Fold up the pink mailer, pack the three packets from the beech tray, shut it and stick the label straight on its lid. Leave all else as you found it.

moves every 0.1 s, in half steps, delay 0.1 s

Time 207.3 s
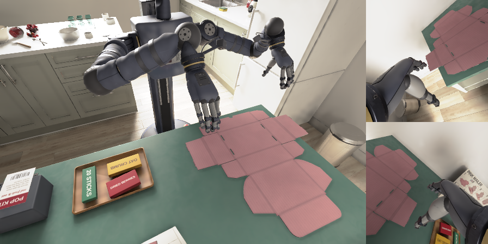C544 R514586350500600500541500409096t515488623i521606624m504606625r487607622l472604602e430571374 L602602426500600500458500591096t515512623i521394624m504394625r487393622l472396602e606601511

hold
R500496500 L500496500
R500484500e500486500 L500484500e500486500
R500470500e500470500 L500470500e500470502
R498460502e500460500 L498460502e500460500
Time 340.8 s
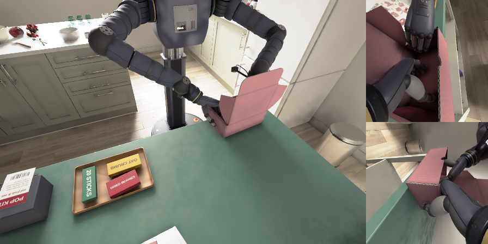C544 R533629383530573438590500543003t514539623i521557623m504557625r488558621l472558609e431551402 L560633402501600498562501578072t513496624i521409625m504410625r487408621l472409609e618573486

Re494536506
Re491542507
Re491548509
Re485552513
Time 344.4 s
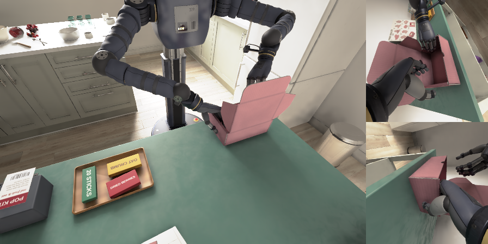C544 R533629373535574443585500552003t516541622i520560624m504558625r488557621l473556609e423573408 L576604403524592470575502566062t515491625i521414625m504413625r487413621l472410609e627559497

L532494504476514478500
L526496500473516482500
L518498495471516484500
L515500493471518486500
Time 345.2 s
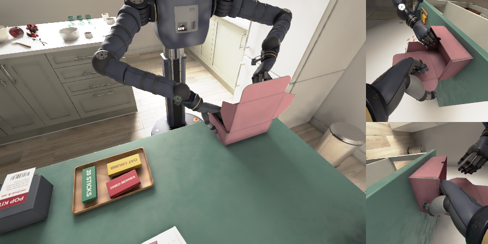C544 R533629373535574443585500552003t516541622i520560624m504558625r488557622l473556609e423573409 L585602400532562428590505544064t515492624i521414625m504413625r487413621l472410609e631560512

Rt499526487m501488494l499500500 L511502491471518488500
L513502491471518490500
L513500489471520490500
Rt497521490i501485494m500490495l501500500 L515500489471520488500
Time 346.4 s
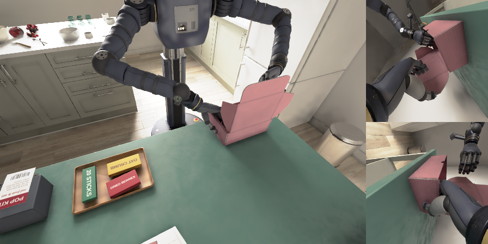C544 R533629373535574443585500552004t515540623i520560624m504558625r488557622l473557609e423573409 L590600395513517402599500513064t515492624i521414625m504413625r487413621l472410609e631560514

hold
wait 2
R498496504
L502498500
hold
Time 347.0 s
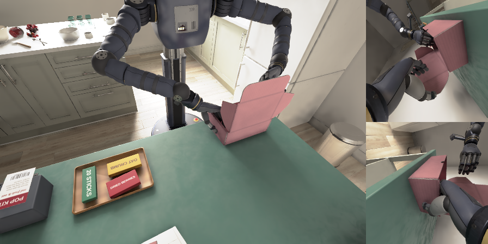C544 R532628373535574443585500552004t515540623i520560624m504558625r488557622l473557609e423572409 L591600395513517402599500513064t515492624i521414625m504413625r487413621l472410609e631560514

hold
hold
B503500500
B514500500
Rt495517493 B530500501
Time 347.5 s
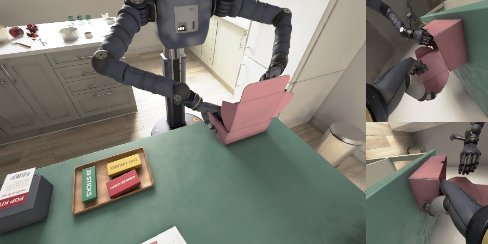C544 R532628373535574443585500552004t515540623i520560624m504558625r488557622l473557609e423572408 L591600394513517402599500513064t515492624i521414625m504413625r487413621l472410609e631560514

Rt496520491i500487495m500490495 L503506492 B544500501
Rt497523489i500485494r500496498 B551500502
Rt498527487i500484493m501489494r500495498l500499499 B551500502
B545500501
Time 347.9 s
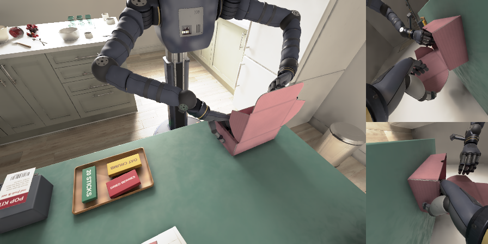C544 R539628357535574443585500552003t514540623i521559624m503558625r488557622l473557609e429572392 L597600378513518402599500513064t515492624i521414625m504413625r487413621l472410609e637560498

Ri499485493l500499500 B534500501
B519500501
hold
hold
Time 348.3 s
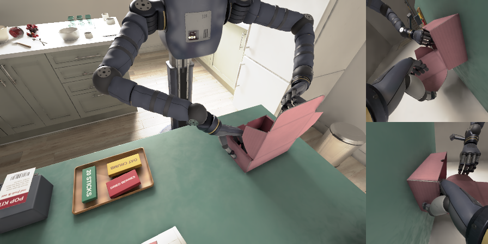C544 R546629342535575443585500553003t514539623i521558624m504557625r487557622l472557609e435572377 L604601363513518403599500514064t515492624i521414625m504413625r487413621l472410609e643560484

hold
Rt497520491i500489496m500491496r501496498
Rt497521491
Rt498524489i499487495m501490495
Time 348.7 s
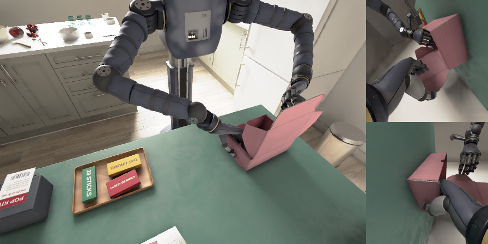C544 R545628343535574443585500553003t514539623i521558624m504557625r487557622l472557609e435572377 L603600365514517402599500514064t515492624i521414625m504413625r487413621l472410609e643560484

Rt499527486i499485493m501489494
hold
Rl501500500
Rt497520492i498489496m501491496r501497499
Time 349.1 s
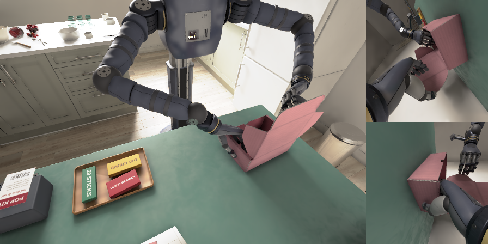C544 R545628343535574443585500553003t514540623i522558624m504557625r488557621l472557609e435572377 L603600364514517402599500514064t515492624i521414625m504413625r487413621l472410609e643560484

R500506500t496517493i498491496m501492496
R500514500i499490496r500497499
R500514502
R498514502t498521491i500489496m500491496
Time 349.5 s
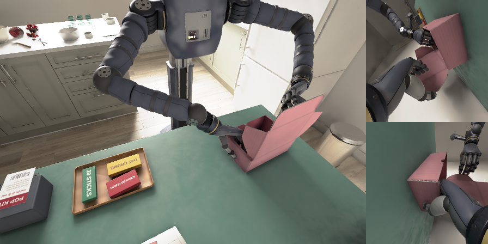C544 R545629343536574443585500553004t513539623i521558624m504557625r488557621l473557609e435573378 L603600364514517402599500514064t515492624i521414625m504413625r487413621l472410609e643560484

Rt500525489i499487495m501490495r501496498l500499499
Rt501528487i499485494m501489495r501495498
Rl499499500
Rr500496498 L502502496500494500500
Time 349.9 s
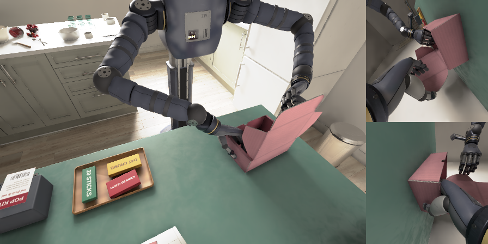C544 R545629343536574443585500553003t512539623i521558624m504557625r488557621l473557609e435573378 L603600365514517402599500514064t515492624i521414625m504413625r487413621l472410609e643560484

Rt502527487 L505502490500486500500
L510504477500486500500
L517504457
L508502452
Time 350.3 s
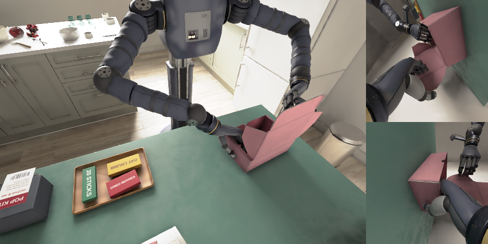C544 R545629343536574443585500553003t512539623i521558624m504557625r488557621l472557609e435573378 L605601361521517404598500522064t515492624i521414625m504413625r487413621l472410609e642565485

L481500464
L462502493
L460500527
R500512500 L453500540
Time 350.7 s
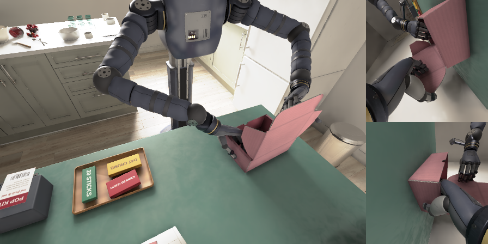C544 R545629343536574443585500553003t513539623i521558624m504557625r488557621l472557609e435573378 L601600357522517404598500522070t513498624i521414625m504413625r487413621l472410609e640568479

Rt503528486r501497499l500501500 L443502536t502493500
L434502517t503491501
Rl501500500 L432502497t503490501
L437500479t502491501
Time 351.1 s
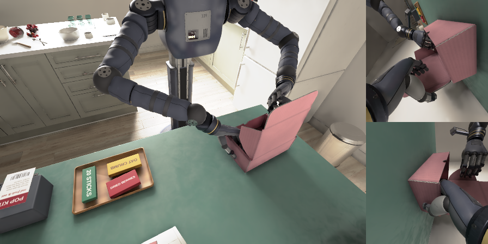C544 R545629343536574443585500553003t513539623i521558624m504557625r488556621l472557609e435573378 L589600363522517404598500522067t515496624i521414625m504413625r487413621l472410609e636580485

L445500466
L454502452
L462502443t501495500e464528443
hold
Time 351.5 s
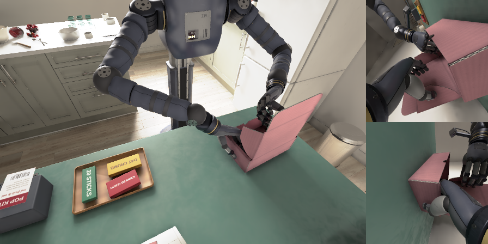C544 R545629343536574443585500553003t513539623i521558624m504557625r488556621l473557609e435573378 L578600354522517404598500522064t515492625i521414625m504413625r487413621l472410609e628591477

L509502513
L530500547500498500500
L540500557500494500500t500499499
R498508500t501514495i500492497m500495498r500499500 L544500556500490500500
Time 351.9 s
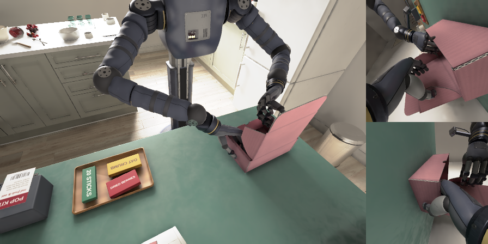C544 R545629343536574443585499553003t513539623i521559624m504557625r488556621l473557609e435573378 L580600359523517404597500523060t516489625i521414625m504413625r487413621l472410609e628592478

R498500500t501500500i500501500m500499500r500499500 L546500556500486500500t499501500
R498496500t500499500i500502500m500501500r500501500l500501500 L550498550506484502500t499497500i500505500m500505500r500505500l500506500
Rt500498500i500502500m500502500r500502499l500503500 L555496540514486505500t499498500
Rt500497499i500503500m500503499r500504499l500505500 L560496533517490507500i500505500m500505500r500505500l500505500
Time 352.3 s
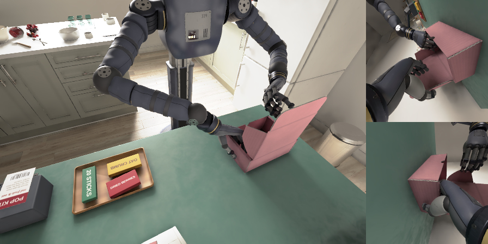C544 R545629343535574443585500553007t514537623i521561624m504559626r488558621l473557609e435573377 L591600370532521408594500533057t515488624i521416625m504416625r487416621l473415609e629592494

Rt500490500i500508500m500509499r500509500l500510500 L560498531521492508500t500497500i500501500m500501500
R495478510t501488501i500509501m500509500r500509501 L544500528523492508500t500488499i500505500m500502500r500505500l500504500
R486440527t501491501i500506501r500507501l500508500 L518504523523494510500t500496500i500507500m500507500r500505500l500506500
R479426532504504502500t501492501i500507501m500507500r499508500l499509500 L498506520525494510500t500497500i500505500m500511500r500505500l500506500
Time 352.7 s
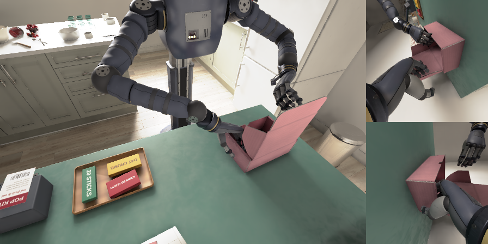C544 R545625344535574443585500553026t514527624i521569625m504568625r488567621l473567609e434572378 L602601377536538415592500539045t515480624i521421625m504419625r487421622l472419609e636580500

R480440529510514505500t501493500m500507500r499508500l499509500 L492508519527496510500t500498501i500505500m500505500r500505500l500506500
R487462517510514503500t500494500 L497506516519496510500i500505500m500504500r500505500
R495486508506508500500 L500504506510498505500t500500501i500501500m500501500
Lt501488498i500507499m500505499
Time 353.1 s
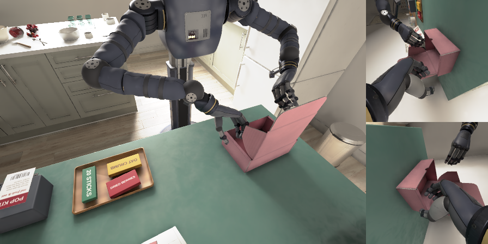C544 R540614350530578445589499546040t515519624i521575626m504575625r487575622l472577609e429567378 L601603381535553423591500542035t515478625i521428625m504428625r488428622l472426609e638575500

R500500500 Lt500499500i500501500m499500500
Lm500500501
R496494504506506502500 L500500506504500502500
R491484509514516505500 L499504514515498507500
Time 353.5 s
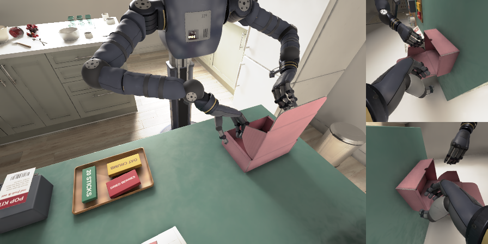C544 R540613350529579445589499545041t515519624i521575626m504575625r487576622l472577609e429567378 L601603381535555424591500542032t515476625i521430625m504429626r488428621l472427609e638575499

R487476513519524508500 L497508518523496512500
R485474513521528508500 L494510520525494512500m500500499
R483474513521528508500 L497508516521496508500
R483476515521528508500
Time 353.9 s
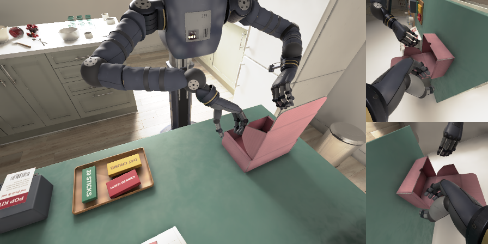C544 R537609353515587453596498527041t515519624i521575626m504575625r487576622l472577609e429565377 L600605386532569435590500545033t515477625i521429625m504429625r488428621l472427609e639573498

R466484503517520507500t500493500i500507500m500507500r500507500l500506500 L500502502502500502500
R435498487510506503500 L500500500
R412510475504498500500l500506500
R402514470502494500500e423480538
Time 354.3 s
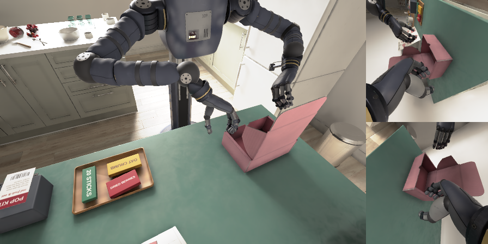C544 R526607352507592462599500516053t515513624i521581626m504582625r487582622l472583609e423563379 L601606386531571437589500545033t515477625i521429625m504429625r488428621l472427609e639572498

R404514470500494500500
R408512471500494500500
R408512471502494500500
R406510471502494498500
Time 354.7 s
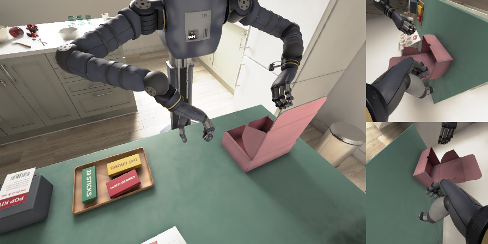C544 R505610346509592463598499521055t515512624i521582626m504582625r487582622l472585610e407559388 L600605386531571437589500545033t515477625i521429625m504429625r488428621l472427609e639572498

R404512470502494500500
R406512471502496500500
R408510471502496500500
R408510471502494500500
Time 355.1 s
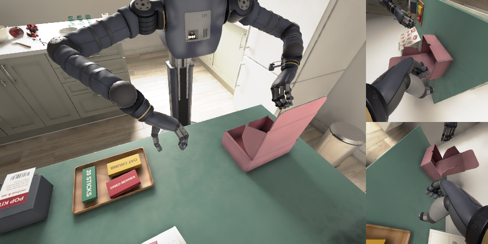C544 R484612339511593465597498525055t515512624i521582626m504582625r487582622l472585610e397557397 L600605386531571437589500545033t515477625i521429625m504429625r488428621l472427609e639572498

R406512471502494500500
R406512471500494500500
R406510471500494500500
R406510471502494500500
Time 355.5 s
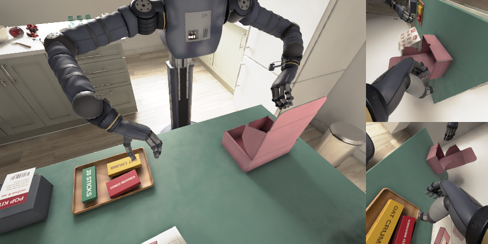C544 R463614332513593466596497529055t515512624i521582626m504582625r487582622l472585610e392555402 L600605386531571437589500545033t515477625i521429625m504429625r488428621l472427609e639572498

R406510471502494500500e498494502
R406512471
R406510471500496502500
R408512473502494502500
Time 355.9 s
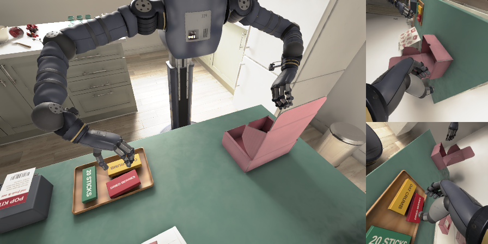C544 R442617326515593467595497532055t515512624i521582626m504582625r487582622l472585610e391554403 L600605386531571437589500545033t515477625i521429625m504429625r488428621l472427609e639572498

R408512471502494500500
R406512469502494500500
R428508476
R469504490
